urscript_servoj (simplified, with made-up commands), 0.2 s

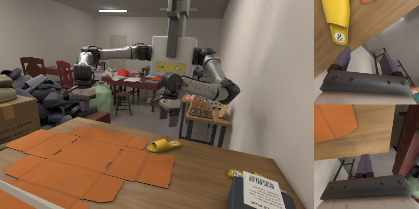R joints 82 43 -95 80 -94 78 -145, 599 -299 73, 0 0 -100, 4 -100 0, 0. L joints 61 23 -62 87 61 -102 5, 566 115 77, 1 1 -100, -75 -66 -1, 78. Torso joints 482. Base. Camera 1216 239 351, -92 -25 -30, -29 95 8
right: servoj([1.4264, 0.7578, -1.6604, 1.4043, -1.6483, 1.3679, -2.5253])
right: rq_move(255)
left: servoj([1.0573, 0.4082, -1.0906, 1.5184, 1.0683, -1.7793, 0.0951])
left: rq_move(43)
set_torso([0.482])
set_base([0.000, 0.000, 0.0000])

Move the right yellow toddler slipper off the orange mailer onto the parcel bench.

right: servoj([1.4261, 0.7581, -1.6605, 1.4049, -1.6474, 1.3688, -2.5250])
right: rq_move(254)
left: servoj([1.0566, 0.4090, -1.0903, 1.5200, 1.0696, -1.7807, 0.0961])
set_base([0.048, 0.000, 0.0000])
